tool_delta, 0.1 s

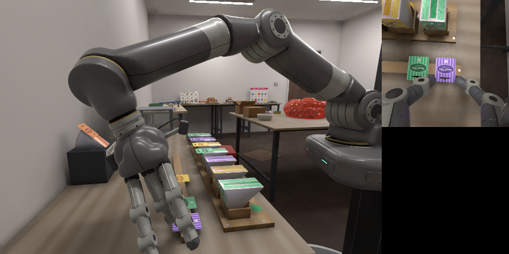R -40 232 353, 41 91 6, 13 0 -99, 37, tips 0 -31 176, 30 124 157, 0 29 178, -30 125 157. Base. Camera 1071, 0 19 98, 100 1 0

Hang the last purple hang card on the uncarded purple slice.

R497503502499499500501t500500500i500500500m500500500r500499501
